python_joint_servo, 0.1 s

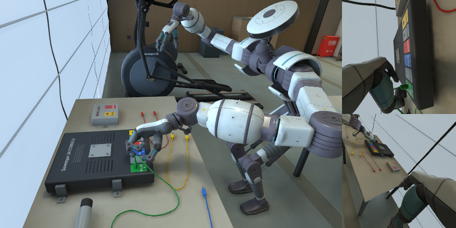R joints 126 82 -57 118 -80 81 -171, 603 -382 289, 0 0 -100, 87 50 0, 119, tips 21 -14 152, 30 130 154, 6 130 154. L joints 122 66 -89 104 29 -51 6, 897 459 98, 51 64 -57, -80 59 -4, 10, tips 24 -37 133, 26 -80 135, 9 -54 92. Torso joints 270. Base. Camera 947 1106 635, -22 -85 -48, -97 22 5
right.servo_j([2.199, 1.433, -1.000, 2.065, -1.395, 1.420, -2.980])
right.gripper.move(0.119)
right.move_thumb(0.021, -0.014, 0.152)
right.move_index(0.030, 0.130, 0.154)
right.move_middle(0.006, 0.130, 0.154)
left.servo_j([2.136, 1.155, -1.558, 1.807, 0.504, -0.891, 0.106])
left.gripper.move(0.010)
left.move_thumb(0.024, -0.037, 0.133)
left.move_index(0.026, -0.080, 0.135)
left.move_middle(0.009, -0.054, 0.092)
torso.move(0.270)
base.move(0.000, 0.000, 0.000)

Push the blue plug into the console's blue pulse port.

right.servo_j([2.199, 1.433, -1.000, 2.065, -1.395, 1.421, -2.979])
right.move_middle(0.006, 0.130, 0.155)
left.servo_j([2.154, 1.180, -1.534, 1.861, 0.586, -0.938, 0.111])
left.move_middle(0.009, -0.055, 0.092)
